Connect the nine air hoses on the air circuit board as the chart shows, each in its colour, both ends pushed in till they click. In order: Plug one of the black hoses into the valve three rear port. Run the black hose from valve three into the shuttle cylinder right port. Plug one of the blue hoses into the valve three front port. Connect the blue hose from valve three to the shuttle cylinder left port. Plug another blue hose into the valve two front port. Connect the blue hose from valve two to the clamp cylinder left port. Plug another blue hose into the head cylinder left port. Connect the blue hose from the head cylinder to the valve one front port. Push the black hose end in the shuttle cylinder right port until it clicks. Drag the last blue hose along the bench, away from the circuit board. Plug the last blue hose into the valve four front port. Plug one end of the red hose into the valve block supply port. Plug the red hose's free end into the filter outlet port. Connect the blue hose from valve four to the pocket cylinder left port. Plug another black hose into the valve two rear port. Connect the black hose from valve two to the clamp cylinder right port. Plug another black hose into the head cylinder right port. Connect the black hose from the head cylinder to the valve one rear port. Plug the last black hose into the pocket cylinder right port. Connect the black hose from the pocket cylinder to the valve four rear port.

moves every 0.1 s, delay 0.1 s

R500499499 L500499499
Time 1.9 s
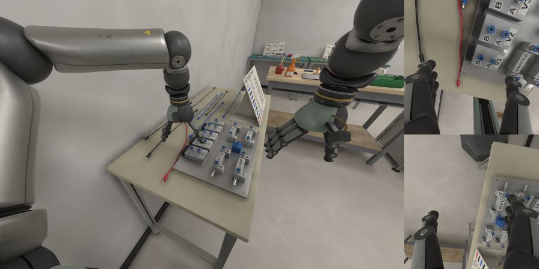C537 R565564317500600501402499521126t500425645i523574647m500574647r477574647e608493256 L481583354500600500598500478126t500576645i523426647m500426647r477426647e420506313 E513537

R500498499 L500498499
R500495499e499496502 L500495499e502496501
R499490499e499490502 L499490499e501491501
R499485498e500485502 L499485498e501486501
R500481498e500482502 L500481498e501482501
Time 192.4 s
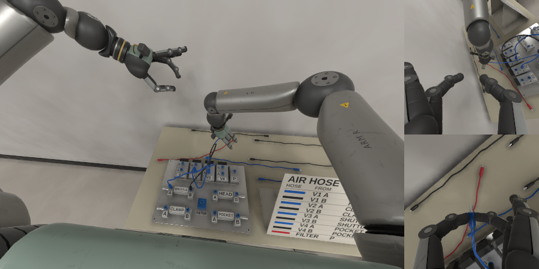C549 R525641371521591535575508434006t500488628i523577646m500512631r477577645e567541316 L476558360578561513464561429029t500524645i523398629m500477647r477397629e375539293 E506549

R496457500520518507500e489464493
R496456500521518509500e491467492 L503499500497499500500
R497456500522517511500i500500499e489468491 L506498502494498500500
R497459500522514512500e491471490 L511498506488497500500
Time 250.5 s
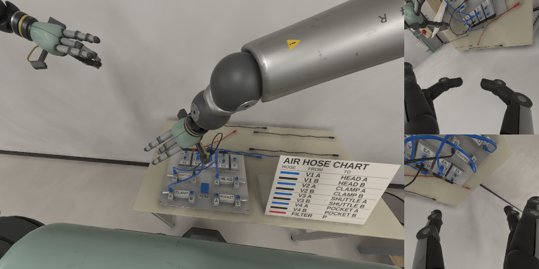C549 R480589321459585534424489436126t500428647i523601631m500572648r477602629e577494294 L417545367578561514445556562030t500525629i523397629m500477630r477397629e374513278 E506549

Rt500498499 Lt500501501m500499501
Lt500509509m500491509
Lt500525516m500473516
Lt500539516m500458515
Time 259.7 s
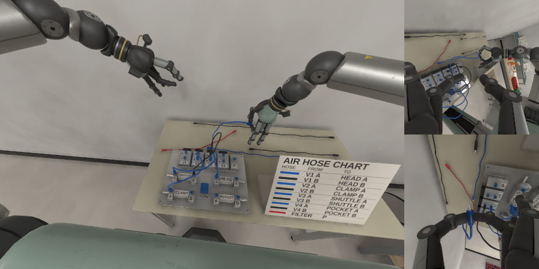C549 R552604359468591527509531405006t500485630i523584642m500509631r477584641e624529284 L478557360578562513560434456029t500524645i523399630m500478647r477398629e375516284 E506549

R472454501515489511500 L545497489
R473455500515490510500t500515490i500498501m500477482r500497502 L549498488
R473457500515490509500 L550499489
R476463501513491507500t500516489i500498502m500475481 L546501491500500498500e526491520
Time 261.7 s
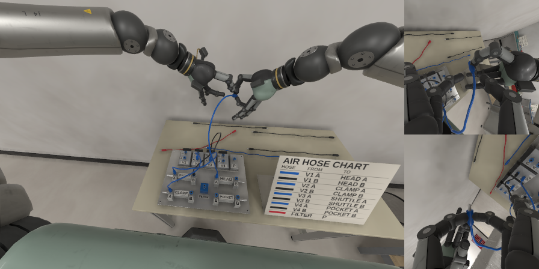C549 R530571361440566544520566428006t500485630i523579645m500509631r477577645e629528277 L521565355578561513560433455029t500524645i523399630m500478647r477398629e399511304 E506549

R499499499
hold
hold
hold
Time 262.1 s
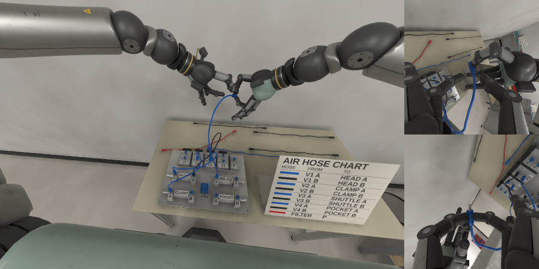C549 R530571361440566544520566428006t500485630i523579645m500509631r477577645e629528277 L521565356578561513560433455029t500524645i523399630m500478647r477398629e399511304 E506549

hold
L502501499
L505504500
L508506502
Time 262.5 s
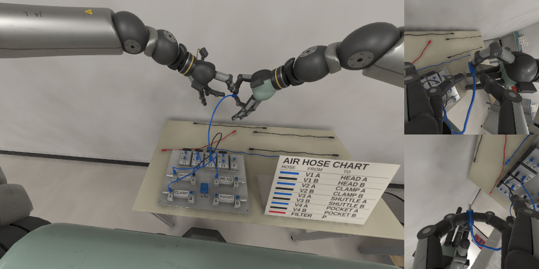C549 R530571361440566544520566428006t500485630i523579645m500509631r477577645e629528277 L522565356578561513560433455029t500524645i523399630m500478647r477398629e399511304 E506549

L510508503
L510508501
L509506500
L506504500
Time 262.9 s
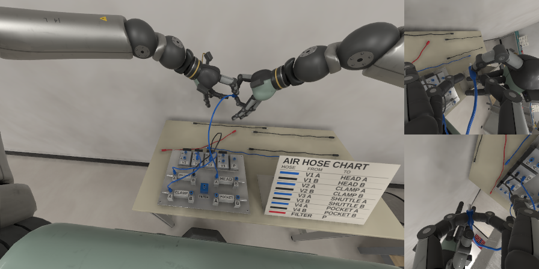C549 R530571361440566544520566428006t500485630i523579645m500509631r477577645e629528277 L526569357578561513560433455029t500524645i523399630m500478647r477398629e402512307 E506549

L503503499
L501501499
hold
hold
Lt500498500m500502500
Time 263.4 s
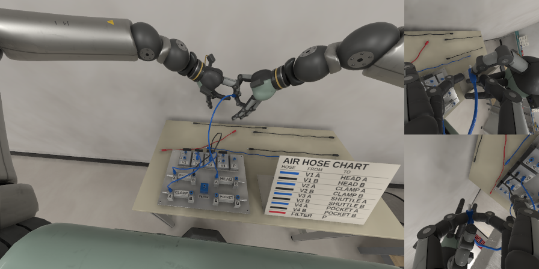C549 R530571361440566544520566428006t500485630i523579645m500509631r477577645e629528277 L527570357578561513560433455029t500524645i523399630m500478647r477398629e404512308 E506549

Lt500494500m500505500
hold
Lt500494500m500505500
Lt500494500m500505500
Lt500494500m500505500
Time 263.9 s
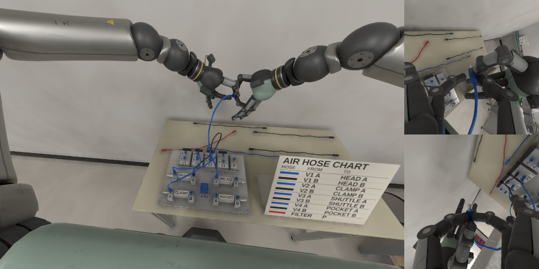C549 R530571361440566544520566428006t500485630i523579645m500509631r477577645e629528277 L527570357578561513560433455018t500519645i523399630m500483647r477398629e404512308 E506549

Lt500499500m500505500
Rt500517488i500499500m500475481 Lm500505500
Lm500505500
Lm500506500
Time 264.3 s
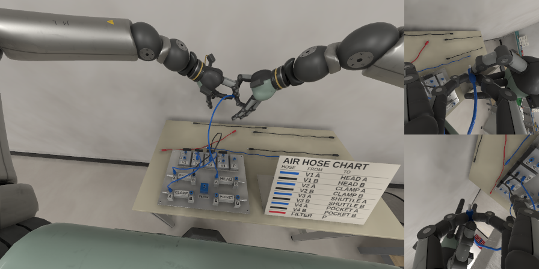C549 R530571361440566544520566428006t500485630i523578645m500509631r477577645e629528277 L527570357578561513560433455012t500517646i523399630m500488647r477398629e404512308 E506549

Lt500494498i500499499m500506498
Lt500487495i500502501m500514493r500505504
Lt500481492i500505504m500522487r500506505
Lt500481492i500507506m500523487r500506505
Li500506504m500524487r500506505
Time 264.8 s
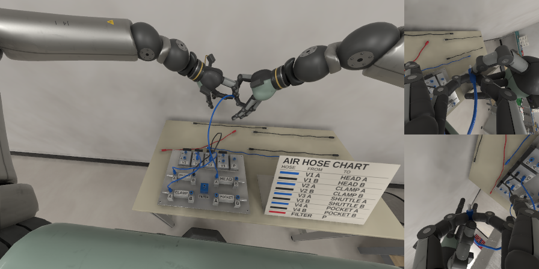C549 R530571361440566544520566428006t500485630i523577645m500509631r477577645e629528277 L527570357578561513560433455008t500516645i523404635m500490646r477402633e404512308 E506549

Li500504503r500506505
Li500503502r500507505
Li500505503r500507504
Li500503502r500507504
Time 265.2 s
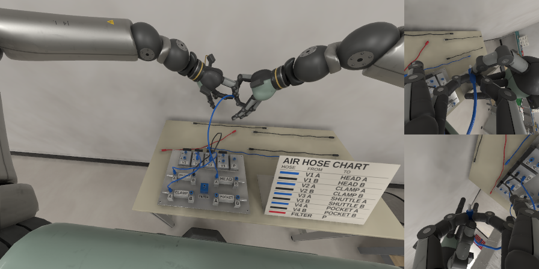C549 R530571361440566544520566428006t500485630i523577645m500509631r477577645e629528277 L527570357578561513560433455007t500515645i523409639m500490646r477409638e404512308 E506549

Rt500513491m500481487 Li500503502r500507504
Rt500505497m500493496 Li500504502r500507504
Rt500499500m500500501 Li500502501r500507504
Rm500501500
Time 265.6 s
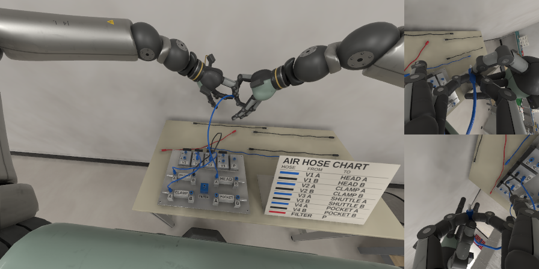C549 R530571361440566544520566428006t500485630i523577645m500509632r477577645e629528277 L527570357578561513560433455007t500515645i523414642m500490646r477417643e404512308 E506549

Rt500499500 Li500503501
Rt500498500m500502500
Rt500496500i500502499m500504500r500502499
Rt500493500i500509495m500508500r500509495 Li500504502r500501500
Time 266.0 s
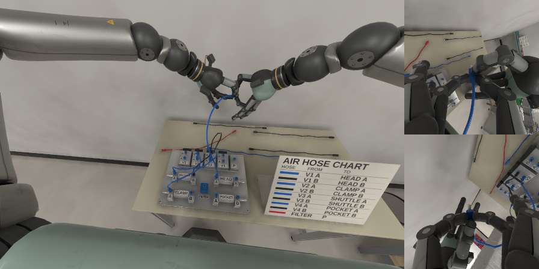C549 R530571361440566544520566428009t500484630i523577645m500510632r477577645e629528277 L527570357578561513560433455007t500515645i523418643m500490646r477420645e404512308 E506549

Rt500491500i500514493m500510499r500514492 Li500505502
Rt500491500i500518489m500511499r500514492
Rt500495499i500515491r500516490
Rt500499499i500511492m500504500r500512491
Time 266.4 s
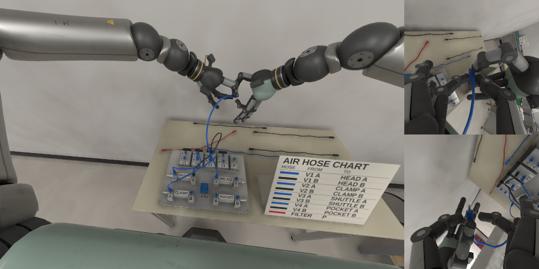C549 R530571361440566544520566428028t500475630i523592637m500520631r477591638e629528277 L527570357578561513560433455007t500515645i523422645m500490646r477422645e404512308 E506549

Ri500507494r500509493
hold
Ri500503498
Rr500504496
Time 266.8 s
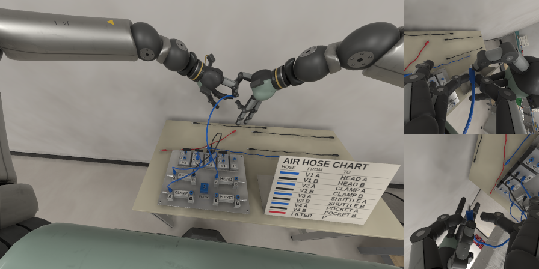C549 R530571361440566544520566428030t500475629i523601630m500523631r477599632e629528277 L527570357578561513560433455007t500515645i523423645m500490646r477422645e404512308 E506549

R500500499
hold
R501500500r500502498
R504500502
R509502504
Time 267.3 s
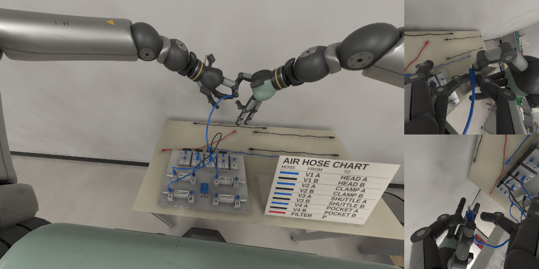C549 R530571361440566544520566428030t500475629i523603629m500523631r477599632e629528277 L527570357578561513560433455007t500515645i523423645m500490646r477422645e404512308 E506549

R518502506500499500500
R524500506499498501500r500503498
R527491498498495502500e508500487 L498499498501500503500
R526482489498492503500r500504496 L496498498502500506500
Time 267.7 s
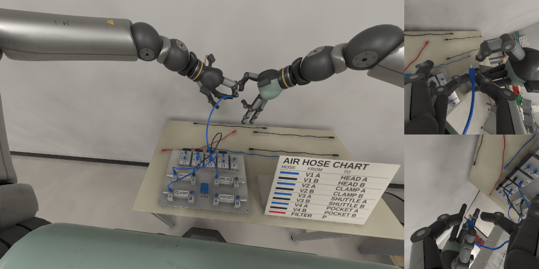C549 R538572364439566543521566428030t500475629i523603629m500523631r477598633e631530275 L527570357578561513560433455007t500515645i523423645m500490646r477422645e404512308 E506549

R523473480498490504500 L493497496505500511500e514477493
R519471476498489505500 L489497495507499518500
R513476480499491505500 L486496495509499523500
R508485487499494504500 L484497495510499526500
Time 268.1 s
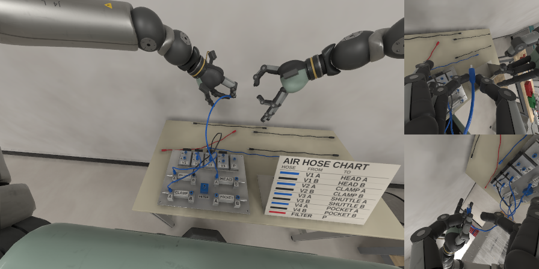C549 R548562357430564532527565429030t500475629i523603629m500523631r477602629e636530266 L524570357567572518570447452007t500515645i523423645m500490646r477422645e409503305 E506549

R503492494 L483498496510499527500
L482498496508497525500
L480499496503494522500
L477500496498489518500
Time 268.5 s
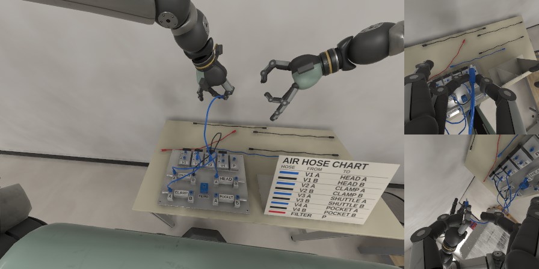C549 R550559354426561528528566430030t500475629i523603629m500523631r477602629e636530264 L516570356535589530584484449007t500515645i523423645m500490646r477422645e424488297 E506549

L475501496491484513500
R498499499 L474502497486480508500
L472504498484478506500
L471506498484478504500
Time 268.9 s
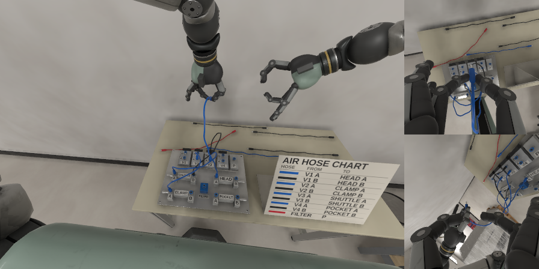C549 R550559354426561528528566430030t500475629i523603629m500523631r477602629e636530265 L505570355510597524595498469007t500515645i523423645m500490646r477422645e434484295 E506549

L471507498484477502500
L471508498483477501500
L471510498483477499500
L470511498483477498500
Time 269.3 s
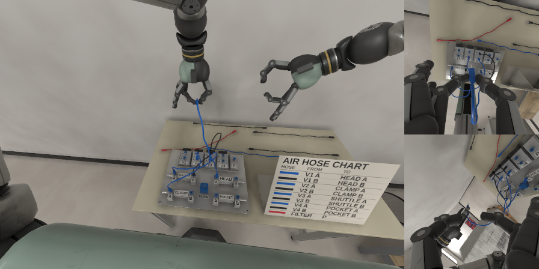C549 R550559354426561528528566430030t500475629i523603629m500523631r477602629e636530264 L493574354502600501600498504007t500515645i523423645m500490646r477422645e435487299 E506549

L469512498483478496500
L470512497484478495500
L469514497485478494500t500484493m500525486r500501500
L470517497486479493500
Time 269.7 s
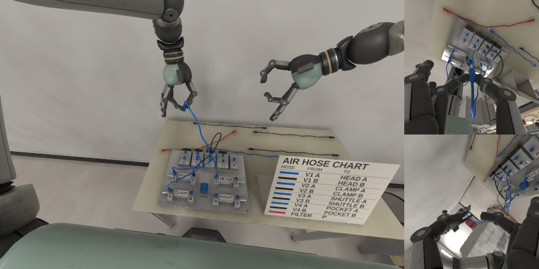C549 R550559354426561528528566430030t500475629i523603629m500523631r477602629e636530264 L481579352511597478592498538007t500515645i523423645m500490646r477422645e426495305 E506549

L475523497488483494500
L481532497490486495500
L490541498494492497500e483528511
L496549498497497498500
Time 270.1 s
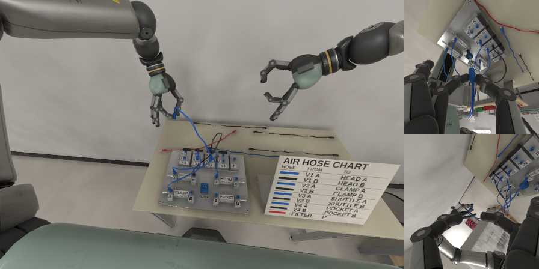C549 R550559354426561528528566430030t500475629i523603629m500523631r477602629e637530264 L472589352527590466579499562007t500515645i523423645m500490646r477423645e412507309 E506549

L500554498
L501556497
L501557496500500500500e498540515
L501556495
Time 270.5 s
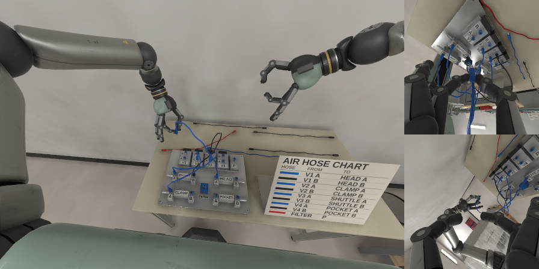C549 R550559354426561528528566430030t500475629i523603629m500523631r477602629e637530264 L471612351530588464577500564007t500515645i523423645m500490646r477423645e408520314 E506549

L502551495
L503546494
L504538493
L504530493
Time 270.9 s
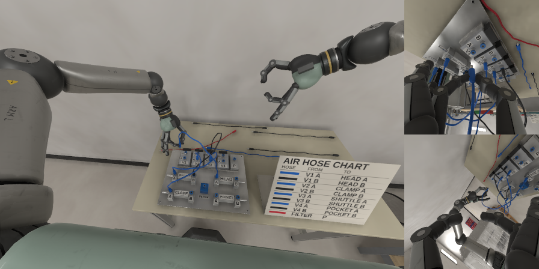C549 R550559354426561528528566430030t500475629i523603629m500523631r477602629e637530264 L472635349530588463577500564007t500515645i523423645m500490646r477423645e409534319 E506549

L503519495
L501511496
L500504498
hold
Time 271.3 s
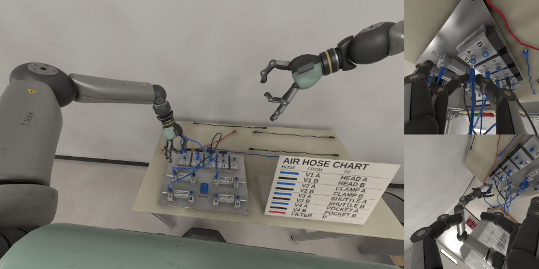C549 R550559353426561528528566430030t500475629i523603629m500523631r477602629e637530264 L474644347530588464577500564007t500515645i523423645m500490646r477423645e409540320 E506549

hold
L500501498501500499500
L501503497502500498500
L502505495502500497500
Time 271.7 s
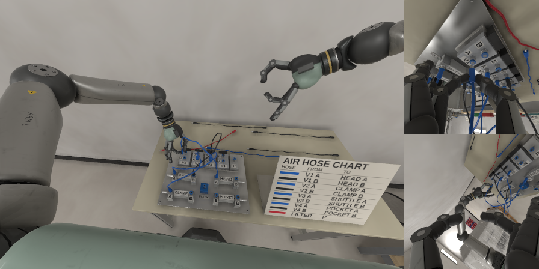C549 R550559354426561528528566430030t500475629i523603629m500523631r477602629e637530264 L474645347531588465577499564007t500515645i523423645m500490646r477423645e409541320 E506549

L503505495503500497500
L503504496503500497500
L502503496502500498500
hold
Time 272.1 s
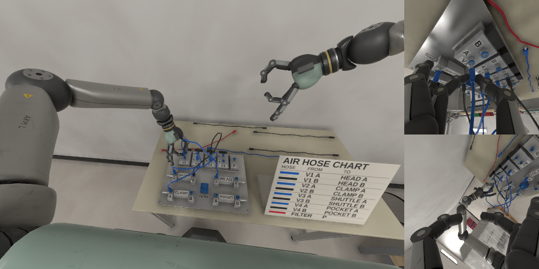C549 R550559354426561528528566430030t500475629i523603629m500523631r477602629e637530264 L476648346535588468577493564007t500515645i523423645m500490646r477423645e406543319 E506549

hold
hold
L499501499
L499502499
L499503499
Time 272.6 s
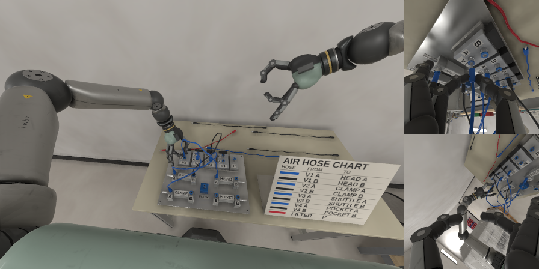C549 R550559354426561528528566430030t500475629i523603629m500523631r477602629e637530264 L476648345535588468577493564007t500515645i523423645m500490646r477423645e405543319 E506549

L499504499
L499504499
hold
L499501499
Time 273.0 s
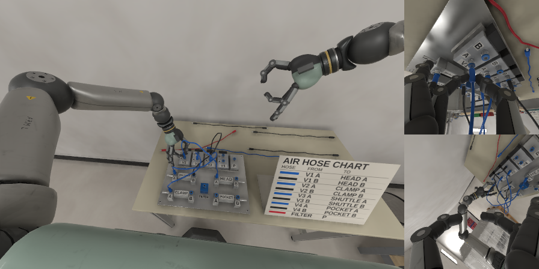C549 R550559354426561528528566430030t500475629i523603629m500523631r477602629e637530264 L476650345535588468577493564007t500515645i523423645m500490646r477423645e405544319 E506549

hold
R499499499
hold
Lt500481492i500499500m500529482r500499500
Lt500476488m500536475
L500501499t500475487m500537474
L500503499r500501500
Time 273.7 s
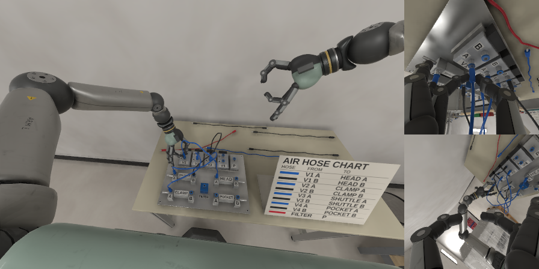C549 R550559354426561528528566430030t500475629i523603629m500523631r477602629e637530264 L476650345535588468577493564006t500514645i523422645m500490646r477422645e405545319 E506549

L500505499m500537474
L499507499i500501500
L499509499
L499510499
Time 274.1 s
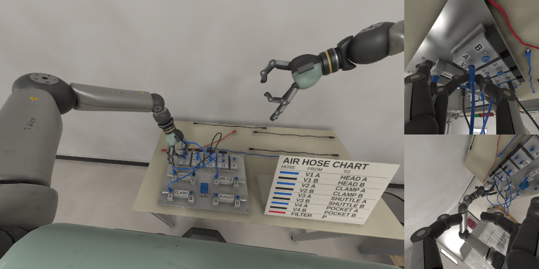C549 R550558354426561528528566430030t500475629i523603629m500523631r477602629e637530264 L476651346535588468577493564006t500514644i523422645m500490646r477423645e406545320 E506549

L499509499
L499505500
L499502500
L499499500
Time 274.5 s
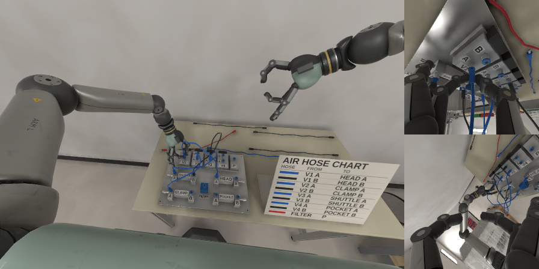C549 R550559354426561528528566430030t500475629i523603629m500523631r477602629e636530265 L476653346535588468577493564006t500514644i523423645m500490646r477423645e407546320 E506549

L499498500
L499498500
hold
hold
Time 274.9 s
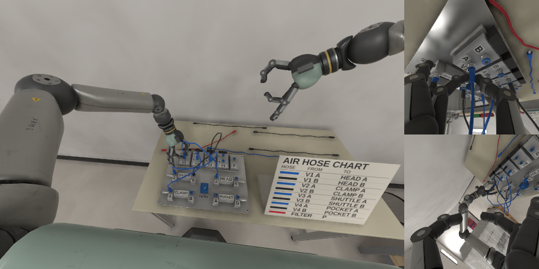C549 R550559354426561528528566430030t500475629i523603629m500523631r477602629e636530264 L476652345535588468577493564006t500514644i523423645m500490646r477423645e406546319 E506549

hold
Lt500481491m500530482
Lt500493498m500511496
Lt500501500m500500501
Lm500500499
Lt500501499m500500499
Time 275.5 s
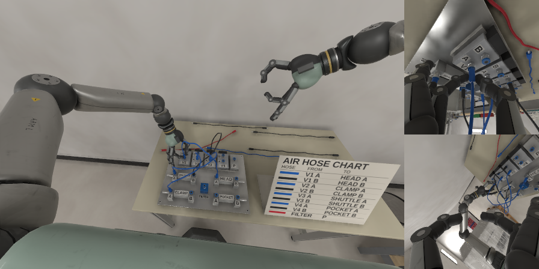C549 R550558354426561528528566430030t500475629i523603629m500523631r477602629e637530264 L476652346535588468577493564010t500516645i523423645m500488647r477423645e406546319 E506549

Lm500500499
Lt500503499i500497499m500498499r500497499
Lt500507500i500489495m500493499r500490495
Li500486492m500491500r500486493
Li500486492m500494501r500486492
Lt500501501i500487491r500487492
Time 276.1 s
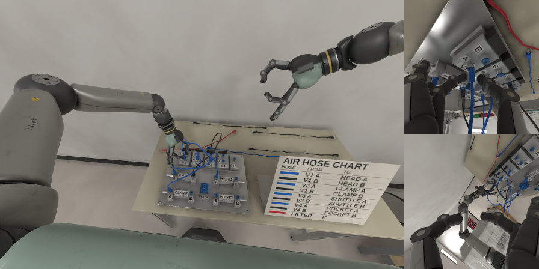C549 R550559354426561528528566430030t500475629i523603629m500523631r477602629e637530264 L476652346535588468577493564020t500520644i523414641m500482646r477415641e406546319 E506549

L498498500i500489492r500489491
L496496503i500492493r500491493
L492492508i500494495
L489489512
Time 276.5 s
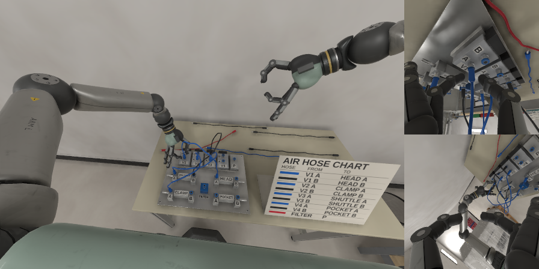C549 R550558354426561528528566430030t500475629i523603629m500523631r477602629e637530264 L475652346535588468577493564025t500522645i523401632m500479647r477401633e406545319 E506549

L488482514500500499500
L488474514
L489464512r500499499
L492455509
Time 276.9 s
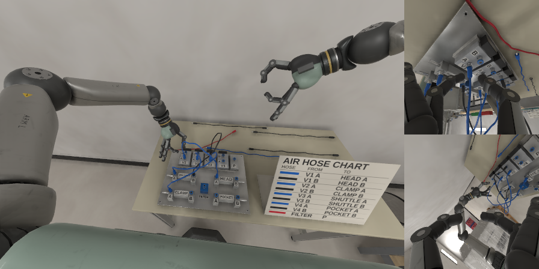C549 R550559354426561528528566430030t500475629i523603629m500523631r477602629e637530264 L470644352536588468577492564024t500521645i523397629m500479647r477398630e406541318 E506549

L496447504e501469494
L499442500e501466492
L500439499
L500439499
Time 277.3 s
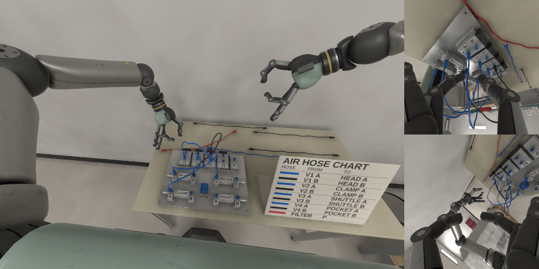C549 R550559353426561528528566430030t500475629i523603629m500523631r477602629e637530264 L468622355536588469577492564024t500521645i523397629m500479647r477399630e404528315 E506549

L500440499
L500444498
L500458498
L500472499
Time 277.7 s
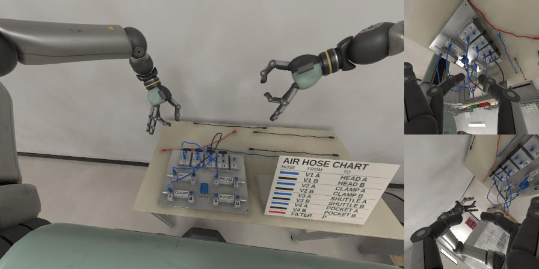C549 R550559354426561528528566430030t500475629i523603629m500523631r477602629e637530264 L468597355535588469576492564024t500521645i523397629m500479647r477399630e405515310 E506549

L499487499
L499496499
hold
hold
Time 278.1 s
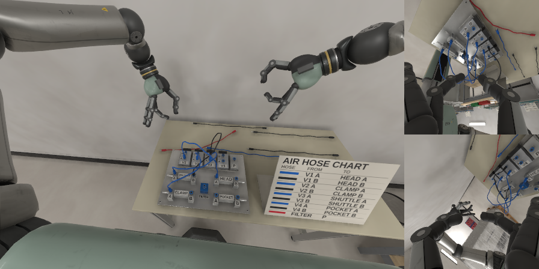C549 R550559354426561528528566430030t500475629i523603629m500523631r477602629e637530264 L468589356535588468577492564024t500521645i523397629m500479647r477399630e406511309 E506549

hold
hold
L500500498
L500500497
hold
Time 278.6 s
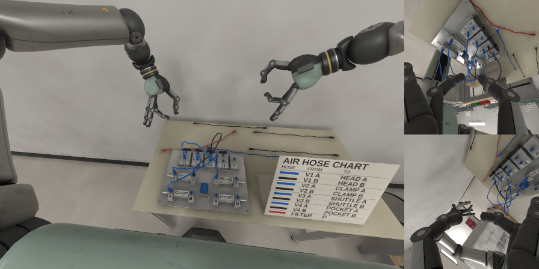C549 R550559354426561528528566430030t500475629i523603629m500523631r477602629e637530264 L468590355535588468577492564024t500521645i523397629m500479647r477399630e407511309 E506549

hold
hold
B497497500
B488489501
B477478501
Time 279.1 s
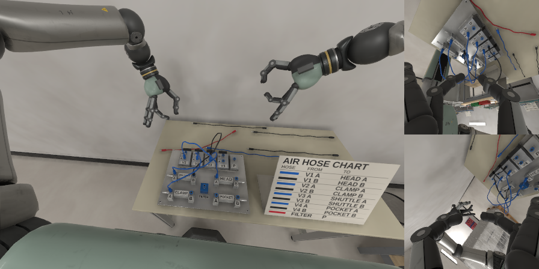C549 R550559354426561528528566430030t500475629i523603629m500523631r477602629e637530264 L469590355535588468577492564024t500521645i523397629m500479647r477399630e407511308 E506549

B468469501
B462464501
L504497495 B463465501
B470471501
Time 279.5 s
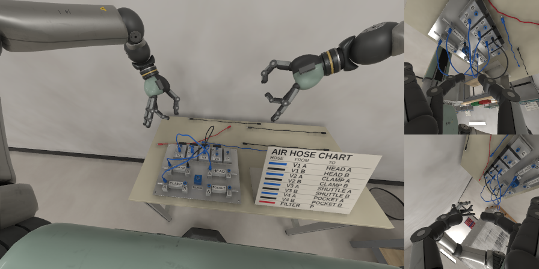C549 R550558352426561528528566430030t500475629i523603629m500523631r477602629e638530262 L469589354535588468577492564024t500521645i523397629m500479647r477399630e406511307 E506549

B480481500
hold
hold
hold
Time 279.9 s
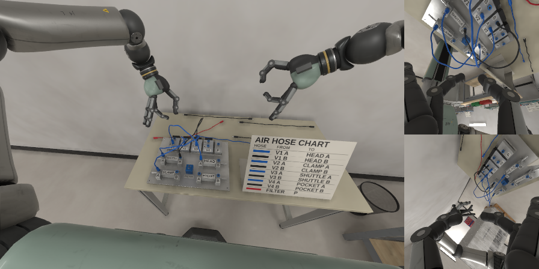C549 R549559355426561528528566430030t500475629i523603629m500523631r477602629e634530268 L467589357535588469577493564024t500521645i523397629m500479647r477399630e405511312 E506549

hold
hold
L504495493501500500500
hold
